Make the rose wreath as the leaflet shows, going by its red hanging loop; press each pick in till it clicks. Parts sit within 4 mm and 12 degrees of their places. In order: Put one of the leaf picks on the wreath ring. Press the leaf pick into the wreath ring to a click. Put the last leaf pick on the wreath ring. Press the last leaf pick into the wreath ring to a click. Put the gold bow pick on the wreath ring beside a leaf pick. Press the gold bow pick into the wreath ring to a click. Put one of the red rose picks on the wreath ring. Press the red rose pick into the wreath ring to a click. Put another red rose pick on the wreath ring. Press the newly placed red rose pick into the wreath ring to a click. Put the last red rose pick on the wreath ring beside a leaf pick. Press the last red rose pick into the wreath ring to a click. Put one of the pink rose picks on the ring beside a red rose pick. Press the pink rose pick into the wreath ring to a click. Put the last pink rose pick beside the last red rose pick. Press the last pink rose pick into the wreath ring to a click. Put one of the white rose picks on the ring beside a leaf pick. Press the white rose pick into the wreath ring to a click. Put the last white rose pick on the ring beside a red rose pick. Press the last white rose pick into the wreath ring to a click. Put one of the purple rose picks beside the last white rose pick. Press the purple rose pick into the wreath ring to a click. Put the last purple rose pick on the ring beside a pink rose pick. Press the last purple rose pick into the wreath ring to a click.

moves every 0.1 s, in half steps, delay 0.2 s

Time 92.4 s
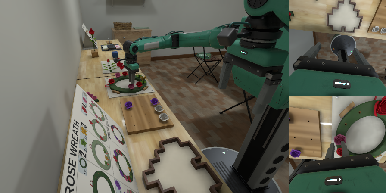C530 R481608478500600500450500586041e551556541 L560552338500600500477500597110e602517257

R563502412500526500500
R563504412499526498500
R565504413499526498500e473518466
R565504413500526500500e472520462
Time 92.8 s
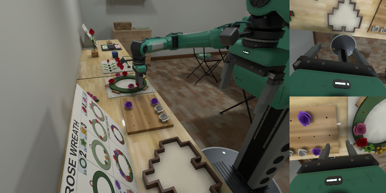C530 R495607459500600500467499594054e547560536 L560552338500600500477500597110e602517257

R564502411500526500500e467526453
R564504411499526498500e465528448
R563504412497526499500
R561504417498524501500
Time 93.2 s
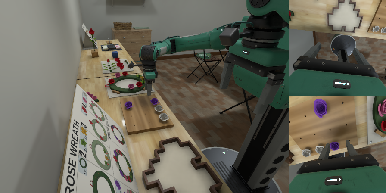C530 R508608440500600501486499599054e540564527 L560552338500600500477500597110e602517257

R552502432500520500500
R538500449499516498500
R519500474500510500500
R507500492
